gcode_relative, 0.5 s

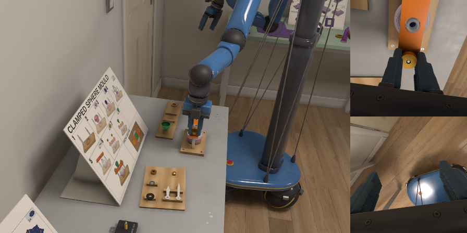R 442 -55 973, 28 13 -95, -20 -96 -19, 94. L 12 787 896, 0 0 -100, -93 -37 0, 23. Base. Camera -470 1726 1623, 44 -72 -54, -83 -55 6

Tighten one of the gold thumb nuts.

T2 G91 G1 X-0.1 Y-0.1 Z-0.3 A-0.1 B0.0 C-60.0 S16.9
